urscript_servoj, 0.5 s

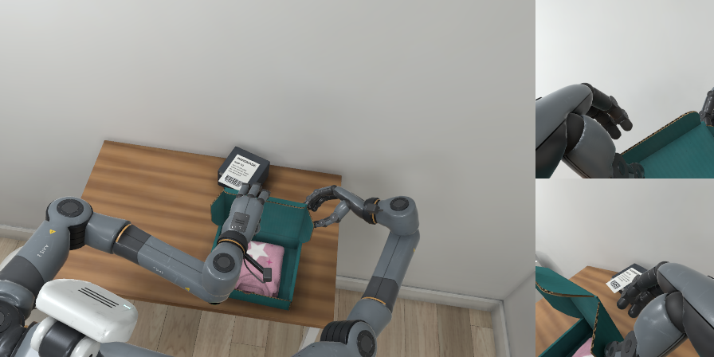R joints 46 46 -20 38 -66 88 153, 633 -266 200, -41 71 -57, 87 50 0, 41, tips 17 18 123, 26 76 125, 6 76 125, -15 76 121. L joints 72 21 -81 108 -9 -98 100, 550 -139 290, 70 -7 -71, -71 -3 -70, 41, tips 17 -18 123, 26 -75 124, 6 -75 124, -15 -76 121. Torso joints 636. Base. Camera -112 -246 1323, 58 9 -81, 25 -97 8
servoj([0.8002, 0.7967, -0.3554, 0.6605, -1.1505, 1.5353, 2.6739]) # right
rq_move(145) # right
set_thumb([0.017, 0.018, 0.123]) # right
set_index([0.026, 0.076, 0.125]) # right
set_middle([0.006, 0.076, 0.125]) # right
set_ring([-0.015, 0.076, 0.121]) # right
servoj([1.2624, 0.3669, -1.4184, 1.8816, -0.1613, -1.7058, 1.7450]) # left
rq_move(145) # left
set_thumb([0.017, -0.018, 0.123]) # left
set_index([0.026, -0.075, 0.124]) # left
set_middle([0.006, -0.075, 0.124]) # left
set_ring([-0.015, -0.076, 0.121]) # left
set_torso([0.636])
set_base([0.000, 0.000, 0.0000])

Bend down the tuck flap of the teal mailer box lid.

servoj([0.7989, 0.7973, -0.3550, 0.6629, -1.1507, 1.5344, 2.6748]) # right
rq_move(144) # right
servoj([1.1150, 0.6164, -1.3098, 2.1440, -0.0986, -1.5446, 1.7860]) # left
rq_move(146) # left
